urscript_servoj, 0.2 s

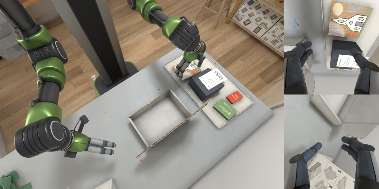R joints 13 8 103 0 -111 -58, 555 -256 951, 46 45 -77, 55 54 64, 50, tips 0 -34 145, 12 34 147, -12 33 146. L joints -7 -3 108 -39 -95 -92, 478 237 897, 15 -4 -99, 11 99 -2, 100, tips 0 59 146, 12 -58 147, -12 -58 147. Torso joints 704. Base. Camera 667 -133 1497, -34 17 -92, 58 81 -6
servoj([0.2342, 0.1380, 1.8035, -0.0013, -1.9431, -1.0101]) # right
rq_move(153) # right
set_thumb([0.000, -0.034, 0.145]) # right
set_index([0.012, 0.034, 0.147]) # right
set_middle([-0.012, 0.033, 0.146]) # right
servoj([-0.1289, -0.0574, 1.8846, -0.6854, -1.6621, -1.6140]) # left
rq_move(53) # left
set_thumb([0.000, 0.059, 0.146]) # left
set_index([0.012, -0.058, 0.147]) # left
set_middle([-0.012, -0.058, 0.147]) # left
set_torso([0.704])
set_base([0.000, 0.000, 0.0000])

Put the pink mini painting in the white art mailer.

servoj([0.2338, 0.1383, 1.8039, -0.0016, -1.9445, -1.0097]) # right
set_index([0.012, 0.033, 0.147]) # right
set_middle([-0.012, 0.034, 0.147]) # right
servoj([-0.0971, -0.1067, 1.9246, -0.6806, -1.6155, -1.6281]) # left
rq_move(36) # left
set_thumb([0.000, 0.063, 0.146]) # left
set_index([0.012, -0.062, 0.147]) # left
set_middle([-0.012, -0.062, 0.147]) # left
set_base([0.000, 0.000, 0.0001])
